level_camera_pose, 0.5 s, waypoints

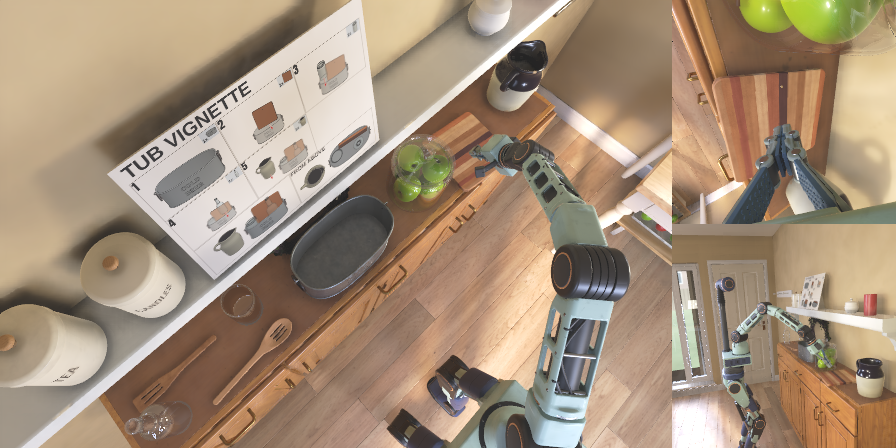R 416 1066 643, -14 82 55, -71 -47 52, 0. Base. Camera 1154, 0 93 36, 100 0 0
R604766411486582555429453552000 B500500500

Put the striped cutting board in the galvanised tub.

R605775421480577560471437572000
